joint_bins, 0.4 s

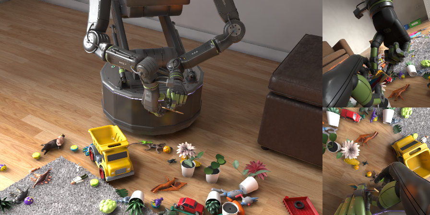R joints 25 13 -40 80 40 -91 88, 396 -37 282, -45 63 -63, 40 -49 -78, 19, tips 15 23 124, 15 70 125, 6 44 74, -10 40 66, -21 40 59. L joints 38 19 -112 88 -41 -74 128, 394 -10 261, 50 -25 -83, -86 2 -52, 17, tips 17 -24 107, 17 -67 108, 6 -45 63, -10 -43 56, -22 -42 51. Torso joints 9. Camera 1688 -387 1119, -82 21 -53, 23 97 3

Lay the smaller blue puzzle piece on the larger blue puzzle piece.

124 129 127 137 119 127 141 48 128 128 128 128 128 128 128 128 128 128 128 128 128 128 128 128 128 128 128 128 128 128 5 128 128 128 128 128 128 128 128 128 128 128 128 128 128 128 128
